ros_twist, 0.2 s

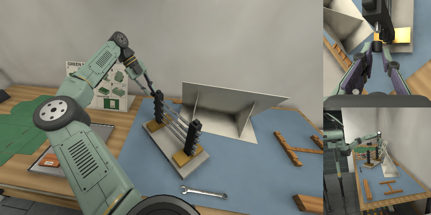R 752 77 223, -20 -53 -83, -59 74 -33, 19. Base. Camera 240 3 562, 75 3 -66, 3 -100 0

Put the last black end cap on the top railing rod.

twist: {linear: {x: -0.025, y: -0.005, z: 0.030}, angular: {x: 0.05, y: -0.04, z: -0.01}}
gripper: {position: 0.000}
cmd_vel: {linear: {x: 0.000, y: 0.000}, angular: {z: 0.00}}
